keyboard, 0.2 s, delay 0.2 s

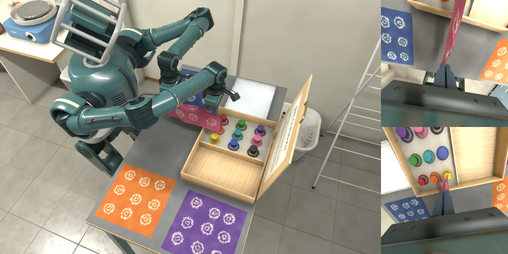R 56 887 755, 0 100 0, -38 0 -92, 2. L -115 886 826, -1 100 1, -39 1 -92, 2. Base. Camera 1091, -4 79 61, 100 5 0

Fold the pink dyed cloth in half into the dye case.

B 6 2 0.0
